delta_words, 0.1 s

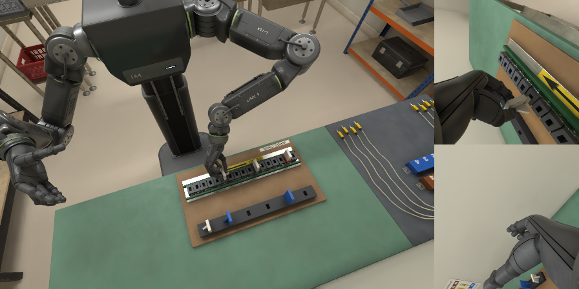R -329 354 156, 99 -9 -6, -3 32 -95, 81, tips 13 -10 103, 18 89 104, 3 90 105, -11 90 102, -24 88 86. L -17 657 279, 49 74 -46, 84 -25 49, 7, tips 12 -29 104, 21 -48 105, 5 -48 105, -9 -35 47, -18 -35 43. Base. Camera 751, -5 86 51, 100 5 0

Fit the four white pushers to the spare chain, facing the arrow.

R right 0 L left 1 down 1 cw 1 close 7t501489496i499507497m499505498r500500500l500500500 B500500500
